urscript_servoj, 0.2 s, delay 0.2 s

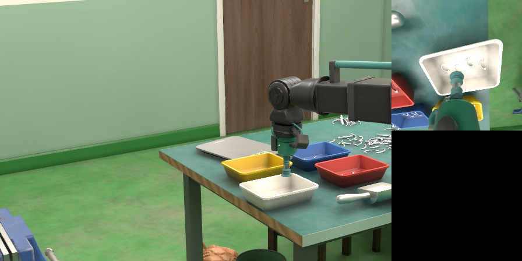R joints -16 86 80 66 0 -86 16, 650 171 67, 0 0 -100, 0 100 0, 40. Torso joints 554. Camera -525 991 568, 86 -43 -26, -46 -89 -3
servoj([-0.2782, 1.4994, 0.080, 0.066, 0.0005, -1.4990, 0.2771])
rq_move(0)
set_torso([0.554])

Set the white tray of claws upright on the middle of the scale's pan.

servoj([-0.2898, 1.4780, 0.078, 0.064, -0.0002, -1.4780, 0.2891])
